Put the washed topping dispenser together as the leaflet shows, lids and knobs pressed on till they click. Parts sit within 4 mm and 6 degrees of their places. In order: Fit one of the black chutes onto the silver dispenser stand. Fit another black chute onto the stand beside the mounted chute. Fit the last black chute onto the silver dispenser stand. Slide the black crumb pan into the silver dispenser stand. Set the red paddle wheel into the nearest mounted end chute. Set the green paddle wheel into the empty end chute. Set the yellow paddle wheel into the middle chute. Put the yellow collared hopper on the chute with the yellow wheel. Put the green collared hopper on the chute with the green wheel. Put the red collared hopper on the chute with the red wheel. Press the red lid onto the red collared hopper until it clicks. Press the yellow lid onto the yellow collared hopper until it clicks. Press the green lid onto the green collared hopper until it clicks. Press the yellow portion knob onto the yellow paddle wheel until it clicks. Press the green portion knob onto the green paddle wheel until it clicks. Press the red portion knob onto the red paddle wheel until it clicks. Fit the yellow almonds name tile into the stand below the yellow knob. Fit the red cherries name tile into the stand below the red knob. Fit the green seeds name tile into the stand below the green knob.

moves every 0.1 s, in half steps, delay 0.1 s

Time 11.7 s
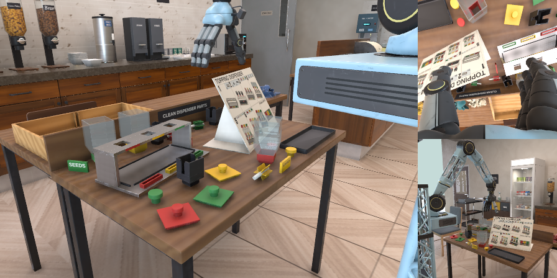C519 R511521509501600500419500441152t500408676i530590678m500590678r470590678e580377456

hold
Rt500503500i500497500m500497500r500497500
R500498498t500507500i500493500m500493500r500493500
R496504487t500510500i500490500m500490500r500490500
R489512472t500510499i500490499m500490499r500490499
R482524454500498500500t500509499i500490499m500490499r500490499
R478536441t500508500i500490500m500490500r500490500
R475544435500498500500t500507500i500489500m500489500r500489500
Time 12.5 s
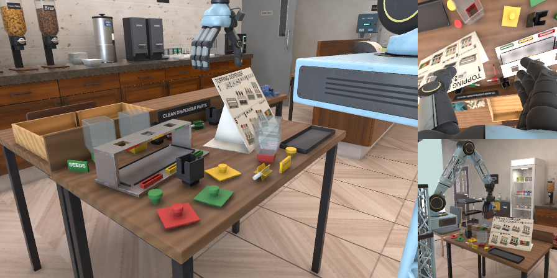C519 R508525503501600500420500440130t500421676i530575678m500575678r470575678e577377455

R476548433500498500500t500507500i500489500m500489500r500489500
R474548432500496502500t500507500i500488500m500488500r500488500
R476548433t500507499i500489500m500489500r500489500
R476548433500496500500t500508499i500489500m500489500r500489500
R476548433498496500500t500509500i500489500m500489500r500489500
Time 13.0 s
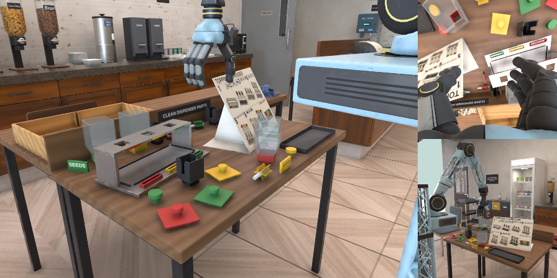C519 R502537486500600500421500439104t500431676i530558678m500558678r470558678e568379455

R474548432498496502500t500510500i500490500m500490500r500490500
R475548435500496502500t500510500i500495500m500495500r500495500
R475548435500494502500t500511500i500496500m500496500r500496500
R475550435500490502500t500510500
R477548437500488502500t500499500
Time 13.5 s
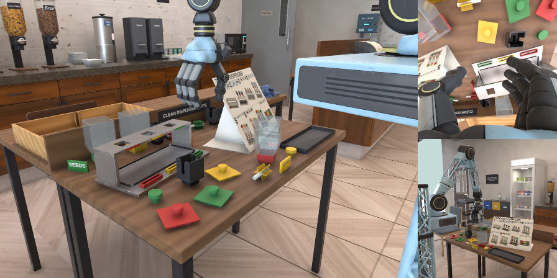C519 R495549469500600499424499435080t500444676i530548678m500548678r470548678e555384454

R479548437500486502500t500507500i500494500m500494500r500494500
R479548437500488502500t500502500i500499500m500499500r500499500
R479550437t500505500
R481554438500496500500t500504500i500499500m500499500r500499500
R481554438t500502500i500501500m500501500r500501500
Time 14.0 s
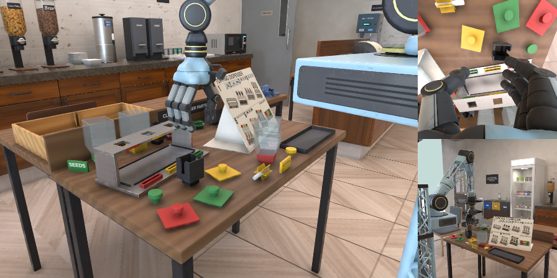C519 R489562453499600499430499429072t500450676i530545678m500545678r470545678e540390450

R483552448i500501500m500501500r500501500
R486544463
R494534479
R498526489
R501518496
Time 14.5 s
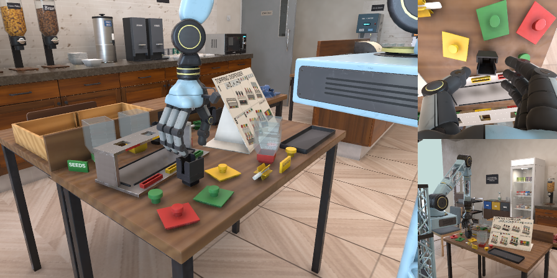C519 R486574443499600499430499428071t500451676i530545678m500545678r470545678e527397445

R498514500
R500510500
hold
hold
hold
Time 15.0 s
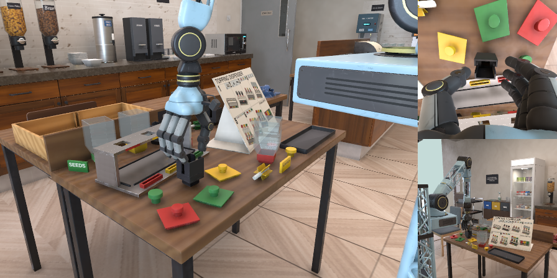C519 R486576443499600499430499428071t500451676i530545678m500545678r470545678e525398445

hold
R499504504498500500500
R501510506
R501522508498502502500
R501530506t500502500i500498500m500498500r500498500
R501536504t500505500i500495500m500495500r500495500
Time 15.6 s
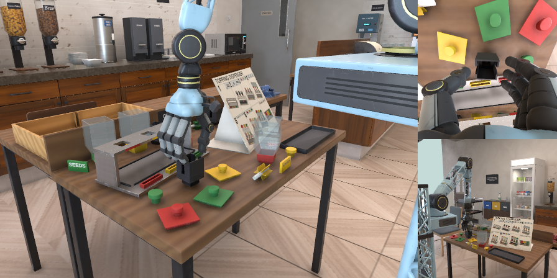C519 R486579444499600498430498429071t500451676i530545678m500545678r470545678e524401447

R500534502t500509500i500491500m500491500r500491500
R500526500t500511500i500489500m500489500r500489500
R500516498t500508500i500495500m500495500r500495500
R502508500t500508498i500496499m500496499r500496499
Rt500519495i500491498m500491498r500490498
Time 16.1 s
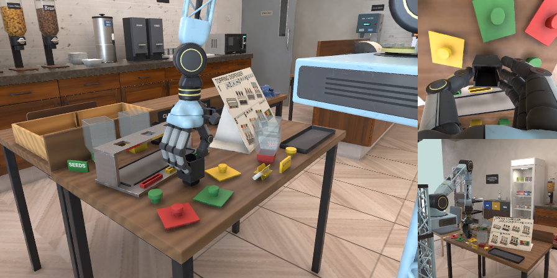C519 R486586444498600498430497429052t500461676i530536678m500536678r470536678e519406447

Rt500529490i500484496m500485496r500484496
Rt500529490i500483496m500484496r500483496
Ri500483496r500482496
Rt500527492m500485497
R500498500t500525492i500484496m500486497r500484496
R500492500i500485497r500485497
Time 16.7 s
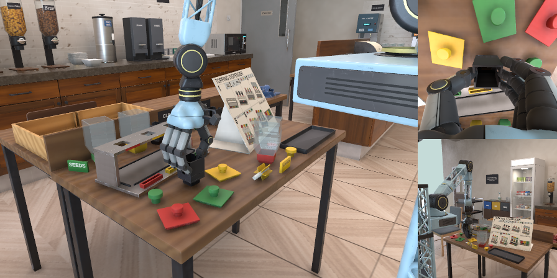C519 R486586444498600498430497429046t500464675i530534678m500533677r470535678e519406447

R500482502500502500500t500524493m500487497
R496466513500518500500
R491450529500536498500
R485436552500550498500t500523493i500486497m500488497r500486497
R479428571500556500500
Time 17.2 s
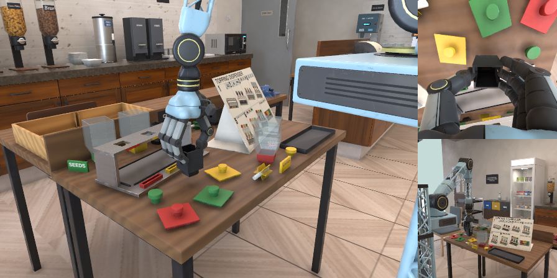C519 R485577450499600499416498445047t500464675i530534678m500533677r470535678e526399448

R475424583500556500500t500523494
R475424585500556500500t500522494
R472428586500556500500
R470436586500558500500
R466446589500558500500
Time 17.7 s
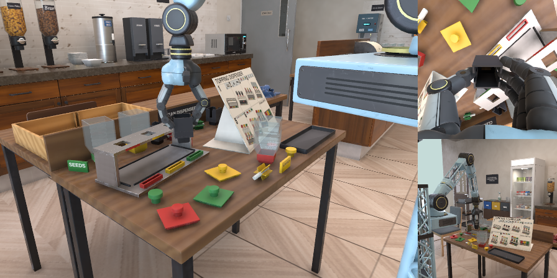C519 R478558471498600500400498493047t500463675i530534678m500533677r470534678e538392451

R463454593500558500500
R461460594500558500500
R461466593500558500500
R463478583500550500500
R469490568502542500500
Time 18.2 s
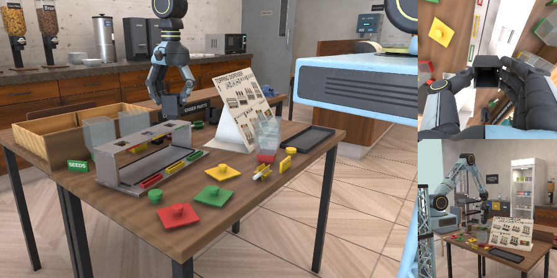C519 R468549494499600500409499542047t500463675i530534678m500533677r470534678e537395454

R482508543502526500500
R493520519502512500500
R497524504
R500522500
R500514498
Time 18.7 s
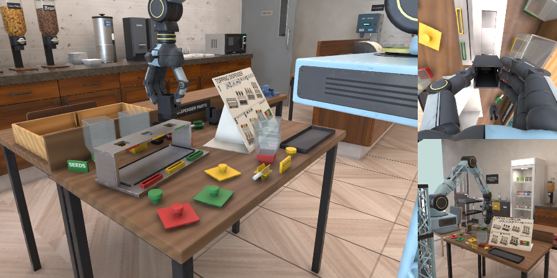C519 R466553500499600501415499553047t500463675i530534678m500533677r470534678e533399456

hold
hold
hold
hold
R500506500500500502500
R500512502502502502500
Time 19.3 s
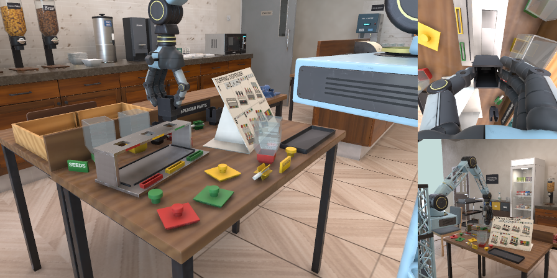C519 R465554500499600501415498553047t500463675i530534678m500533677r470534678e532399456

R500518502502502502500
R500522500502502502500
R500524500
R502524500
R500524502
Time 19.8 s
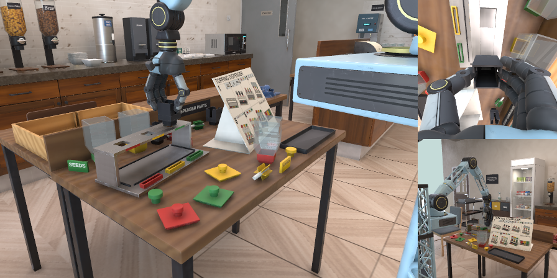C519 R465558500497600502416496554047t500463675i530534678m500533677r470534678e531401457

R500522500
R500516500
R500510500
hold
R502502500
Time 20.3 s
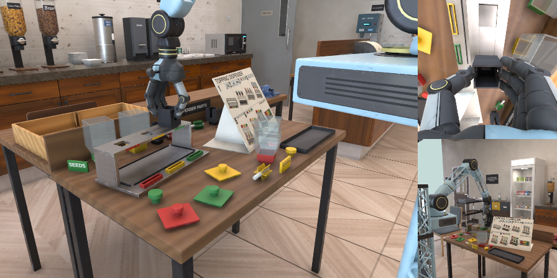C519 R465563500497600502416496554047t500463675i530534678m500533677r470534678e529404459

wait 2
R500500500t500511498i500493499m500494499r500493499
Rt500499500i500499500m500499500r500499500
Ri500501500m500501500r500501500
hold
Rt500500499i500501500m500501500r500501500
Rt500499500i500501500m500502500r500501500
Rt500496500i500506500m500506500r500505500
Rt500492500i500508500m500509500r500508500
R500496500i500506500m500507500
R500488500t500496500r500504500
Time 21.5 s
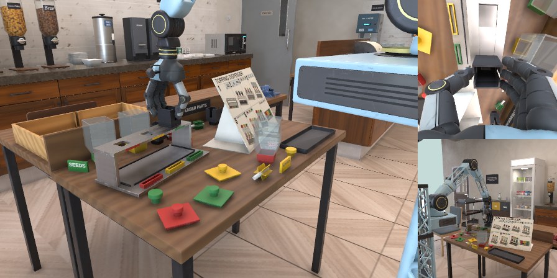C519 R465563500497600502416496554058t500458675i530540678m500539678r470540678e529404459

R502474500r500501500
R502458500
R505450505500506500500t500498500i500503500m500503500r500503500
R511454518498518500500
R525466541498532500500
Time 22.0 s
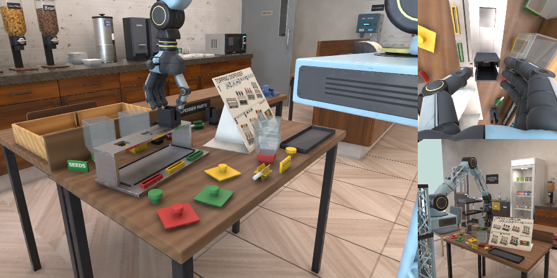C519 R466556500497600502417496555066t500454675i530543678m500543678r470544678e532400456

R541476575498546500500r500501500
R556484597498552500500
R563492611498554500500
R561500615498552500500
R557508614498550500500
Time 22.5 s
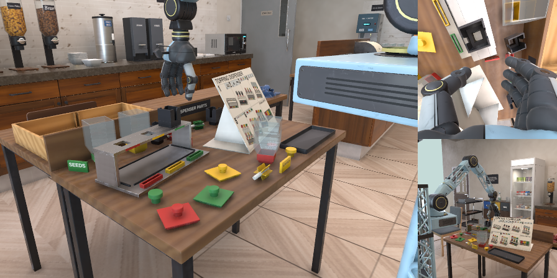C519 R478550522498600502448497585070t500453675i530545678m500546678r470546678e537400463

R550520615500550500500
R544530618500552500500
R540536617500552500500
R538536619500552500500
R540534617500552498500
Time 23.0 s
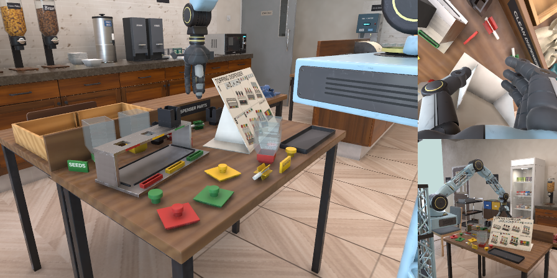C519 R490556551499600501490499600070t500453675i530545678m500546678r470546678e537414477

R540532617502550498500
R542534617502550500500
R543534620502552500500
R542536615502550500500
R538540606502546500500
